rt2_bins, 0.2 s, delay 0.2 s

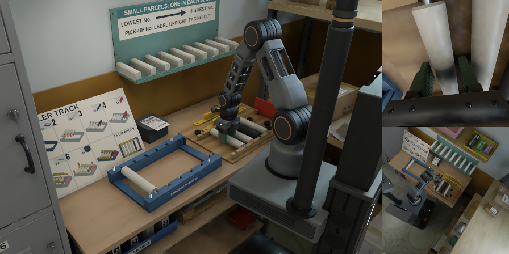R 397 -135 37, 0 0 -100, -13 -99 0, 45. Base. Camera -284 970 852, 54 -67 -51, -78 -63 1

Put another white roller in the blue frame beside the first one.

0 128 128 128 128 128 128 255 128 128 128
